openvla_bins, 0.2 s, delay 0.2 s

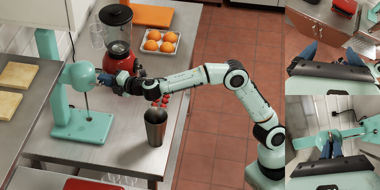R -154 -61 1817, -84 -19 52, 25 72 65, 12. L 470 370 1390, -73 43 53, 1 -77 64, 94. Camera 1545, -2 -71 -71

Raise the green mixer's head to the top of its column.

127 107 107 129 124 132 0 128 128 128 128 128 128 255
